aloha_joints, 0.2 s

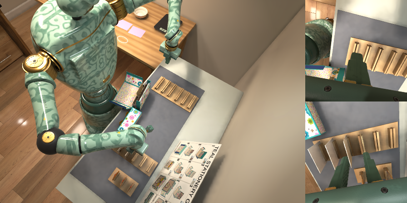R joints 95 41 -96 87 -121 101 104, 530 -238 967, -3 1 -100, 100 0 -3, 28. L joints 119 63 -119 125 120 -92 -4, 389 283 996, -1 0 -100, 100 0 -1, 0. Torso joints 342. Base. Camera 667 -402 1875, -20 41 -89, 83 55 7
[2.070, 1.097, -2.080, 2.175, 2.101, -1.602, -0.063, 0.00, 1.658, 0.715, -1.673, 1.515, -2.107, 1.768, 1.822, 0.26, 0.342, 0.000, 0.000, 0.000]

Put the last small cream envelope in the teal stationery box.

[2.070, 1.098, -2.080, 2.175, 2.101, -1.603, -0.064, 0.00, 1.657, 0.718, -1.680, 1.438, -2.095, 1.758, 1.745, 0.27, 0.342, 0.000, 0.000, 0.000]
